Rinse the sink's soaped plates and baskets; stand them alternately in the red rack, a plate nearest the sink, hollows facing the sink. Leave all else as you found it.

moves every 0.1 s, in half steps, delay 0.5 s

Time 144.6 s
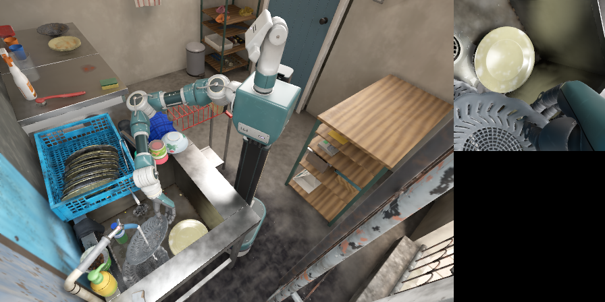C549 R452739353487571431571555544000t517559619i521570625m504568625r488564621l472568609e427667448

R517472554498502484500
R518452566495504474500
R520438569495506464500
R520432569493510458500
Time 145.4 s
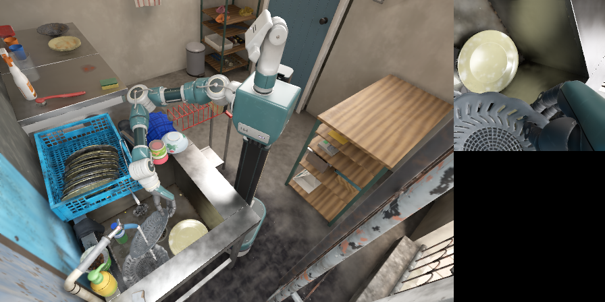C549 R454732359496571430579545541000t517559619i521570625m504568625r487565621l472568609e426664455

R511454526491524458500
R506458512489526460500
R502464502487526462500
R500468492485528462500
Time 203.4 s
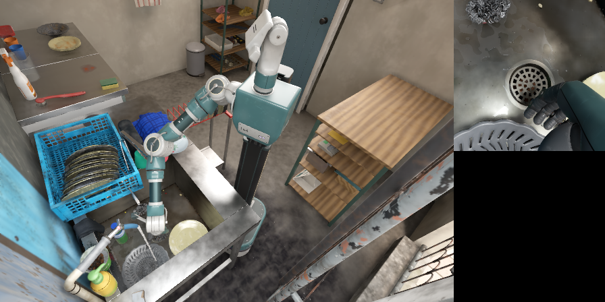C549 R437795352471584454522552582052t515514624i521580625m504581625r488581622l472583610e447691415

hold
hold
hold
hold
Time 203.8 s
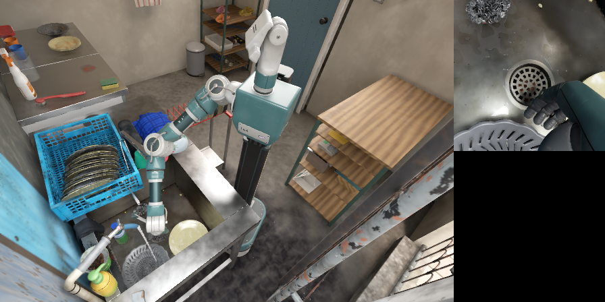C549 R437795352471584454522552582052t515514624i521580625m504581625r488581622l472583610e447691415

hold
hold
hold
hold
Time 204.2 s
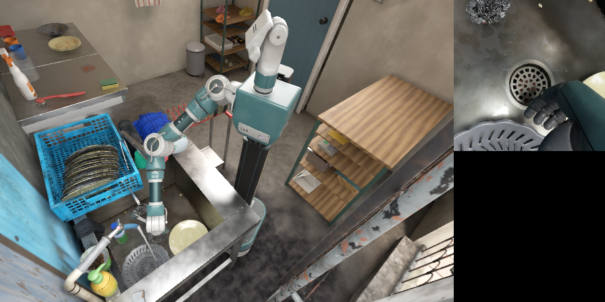C549 R437795352471584454522552582052t515514624i521580625m504581625r488581622l472583610e447691415

hold
hold
hold
hold
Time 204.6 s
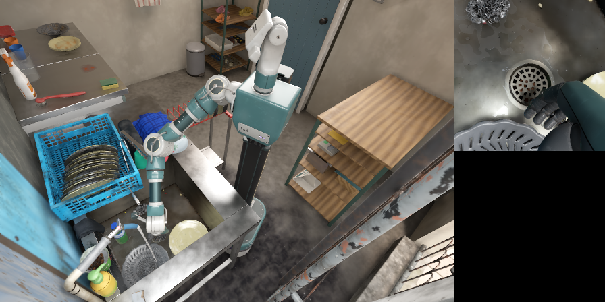C549 R437795352471584454522552582052t515514624i521580625m504581625r488581622l472583610e447691415

hold
hold
hold
hold
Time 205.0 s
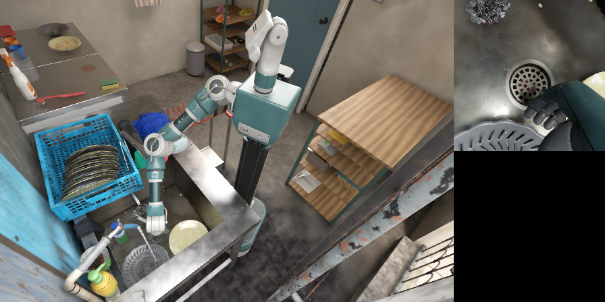C549 R437795352471584454522552582052t515514624i521580625m504581625r488581622l472583610e447691415

hold
hold
hold
hold
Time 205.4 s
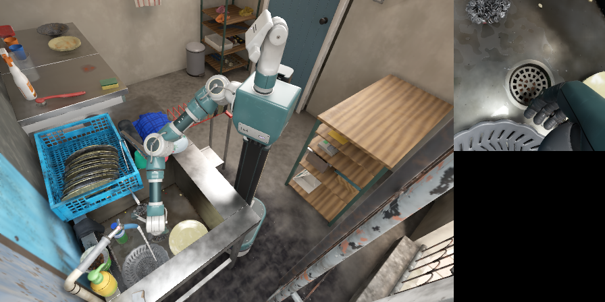C549 R437795352471584454522552582052t515514624i521580625m504581625r488581622l472583610e447691415

hold
hold
hold
hold
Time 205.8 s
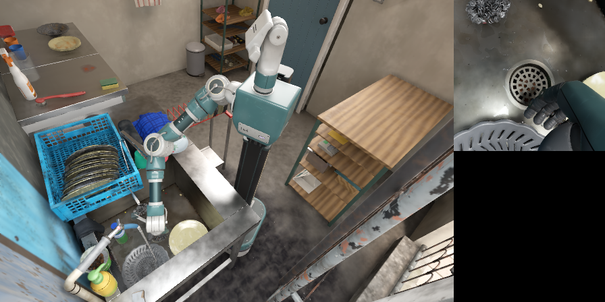C549 R437795352471584454522552582052t515514624i521580625m504581625r488581622l472583610e447691415

hold
hold
hold
hold
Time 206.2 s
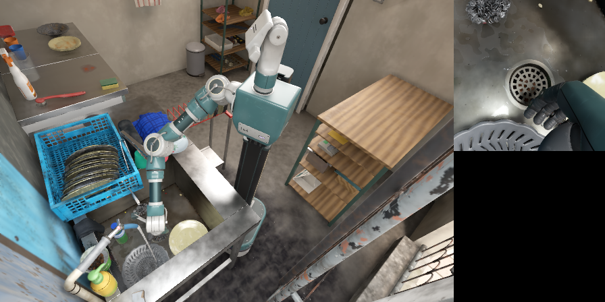C549 R437795352471584454522552582052t515514624i521580625m504581625r488581622l472583610e447691415

hold
hold
R502504500502500500500t500497500i500502500m500502500r500503500l500502499
R504514500504500498500
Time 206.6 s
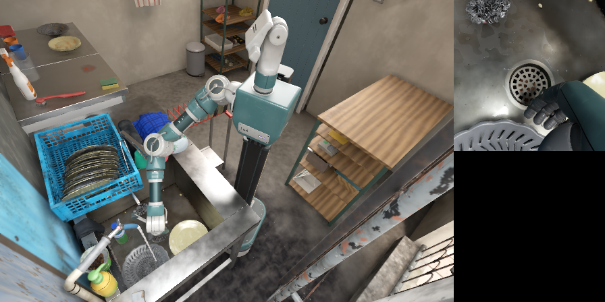C549 R437795352471584454522552582052t515514624i521580625m504581625r488581622l472583610e447691415

R504526498506500498500i500502500
R502532498506502498500
R502532496
R502528496502500498500
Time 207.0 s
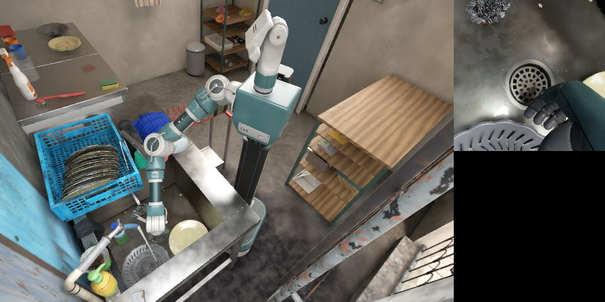C549 R437795352471584454522552582052t515514624i521580625m504581625r488581622l472583610e447691415

R500520496502500500500
R500512498
hold
hold
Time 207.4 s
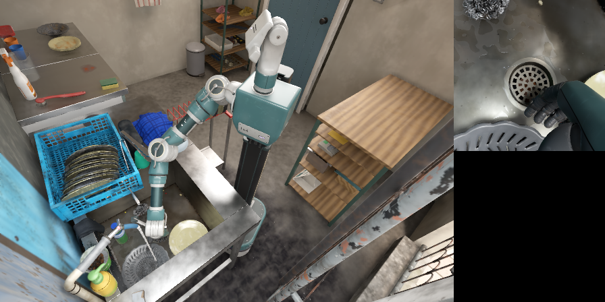C549 R437800352472586458524548584056t515511624i521582625m504582625r488584622l472585609e452694411

hold
hold
hold
R502496500
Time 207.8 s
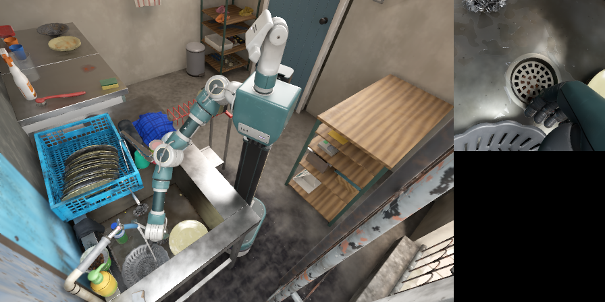C549 R437805351472587459524547585057t515511624i521582625m504582625r488584622l472585609e458696407

R502496498
hold
hold
hold
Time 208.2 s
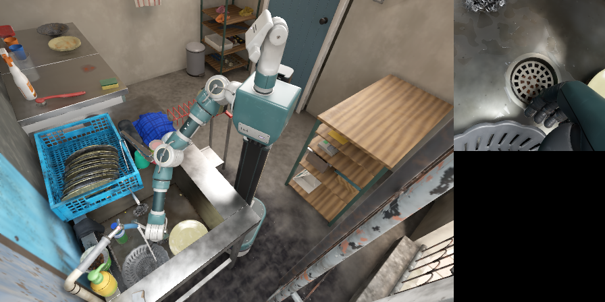C549 R437805351472587459524548585057t515511624i521582625m504582625r488584622l472585609e458696407

hold
hold
hold
hold
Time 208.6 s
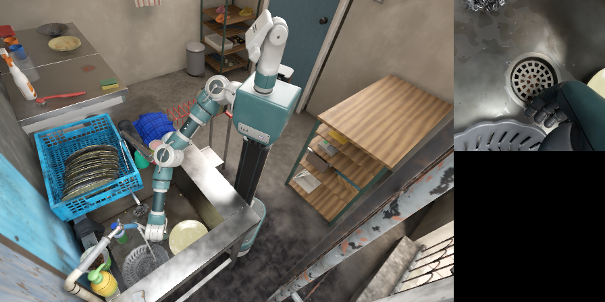C549 R437804351472587459524548585057t515511624i521582625m504582625r488584622l472585609e458696407

Ri500505500m500506500r500506500l499494501
hold
Ri500505500m500506500r500505500l499494501
Rl499494501
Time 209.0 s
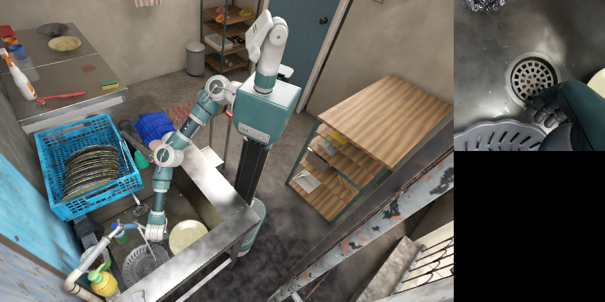C549 R437804351472587459524548585057t515511624i521582625m504582625r488584622l472585609e458696407

Rl500494500
Rl500494500
Rl500494500
Rl500494500
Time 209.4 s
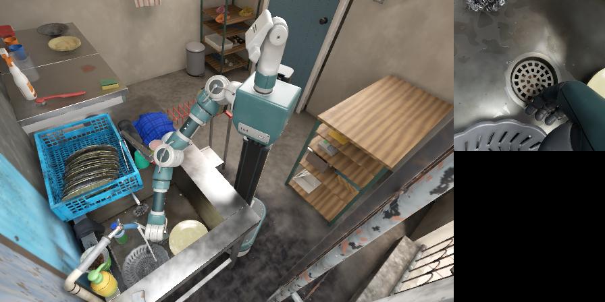C549 R437804351472587459524548585061t515511624i521587625m504588625r488589622l471580610e458696407

Rl500494500
Rl500494500
Rl500494499
Rl501494499
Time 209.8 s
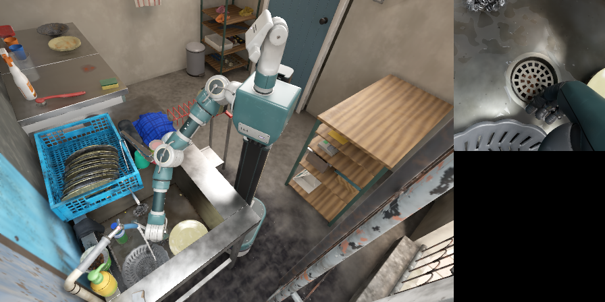C549 R437804351472587459524548585063t515511624i521588625m504589625r488590622l471573610e458696407

Rl501495499
Rl502495499
R502496502l502495499
R500490500498498502500l502495499
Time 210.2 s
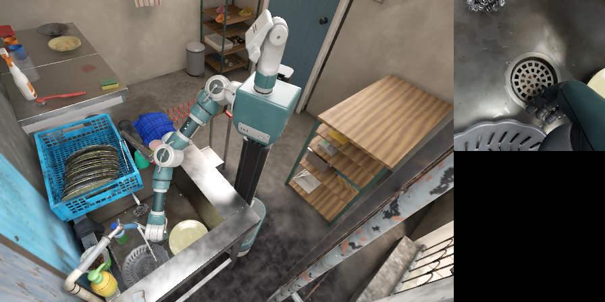C549 R437804351472587459524548585063t515511624i521588625m504589625r488590622l470565610e458696407

R498484498498498504500l502495498
R498478496496496506500l502495498
R498476496492494508500
R498476494488490508500l502497499
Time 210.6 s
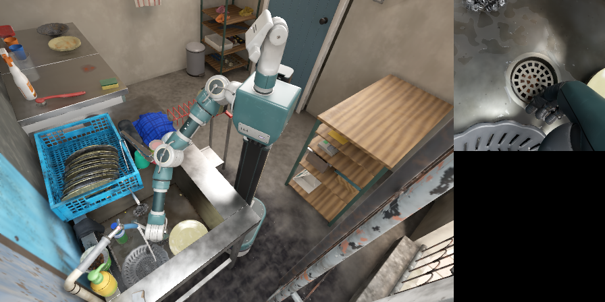C549 R437804351472587459524548585063t515511624i521588625m504589625r488590622l471560609e458696407

R498476492486488508500
R498476490482482506500
R498476488478474505500
R500478486476466505500
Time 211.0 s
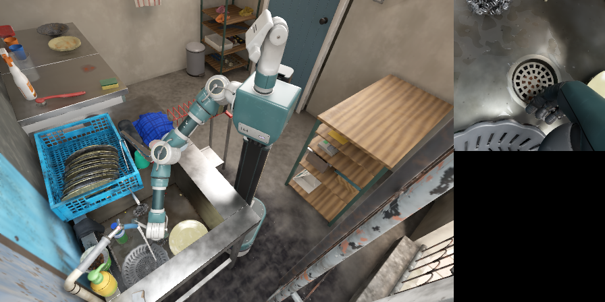C549 R437801351471585457520550584063t515511624i521588625m504589625r488590622l472557608e455695409

R500480486474462503500l501498500
R500484486478466501500e475482529
R500488490482476500500
R502492492490486500500
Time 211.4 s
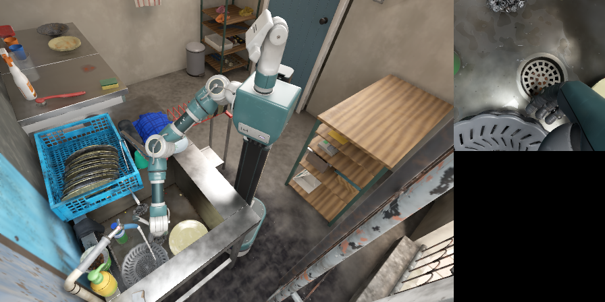C549 R437796349473579445508559580063t515511624i521588625m504589625r488590622l473557608e449692415

hold
hold
hold
Rt500504500i500496500m500496500r500497500l500503501
